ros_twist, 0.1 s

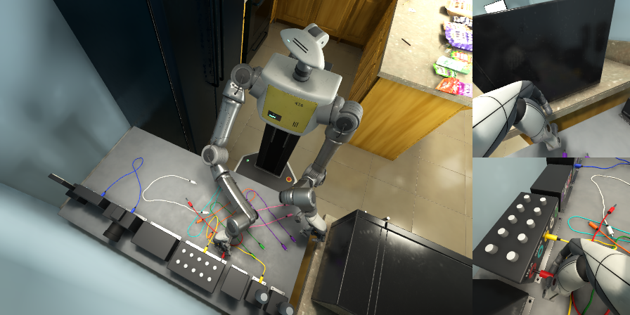R 737 13 48, 45 46 -76, 4 -87 -50, 0, tips 18 40 122, 19 63 123, 7 49 68, -11 47 60. L 518 326 165, 37 0 -93, 0 -100 0, 10, tips 17 -32 122, 18 -70 124, 7 -47 80, -11 -43 71. Base. Camera 834 70 1229, -44 -18 -88, -45 89 4

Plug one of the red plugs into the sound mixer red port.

right_twist: {linear: {x: 0.049, y: -0.008, z: -0.003}, angular: {x: 0.00, y: 0.00, z: 0.00}}
right_gripper: {position: 0.000}
right_thumb: {thumb_x: 0.000, thumb_y: 0.000, thumb_z: 0.000}
right_index: {index_x: 0.000, index_y: 0.000, index_z: 0.000}
right_middle: {middle_x: 0.000, middle_y: 0.000, middle_z: 0.000}
right_ring: {ring_x: 0.000, ring_y: 0.000, ring_z: 0.000}
left_twist: {linear: {x: 0.000, y: 0.000, z: 0.000}, angular: {x: 0.00, y: 0.00, z: 0.00}}
left_gripper: {position: 0.010}
left_thumb: {thumb_x: 0.000, thumb_y: 0.000, thumb_z: 0.000}
left_index: {index_x: 0.000, index_y: 0.000, index_z: 0.000}
left_middle: {middle_x: 0.000, middle_y: 0.000, middle_z: 0.000}
left_ring: {ring_x: 0.000, ring_y: 0.000, ring_z: 0.000}
cmd_vel: {linear: {x: 0.000, y: 0.000}, angular: {z: 0.00}}
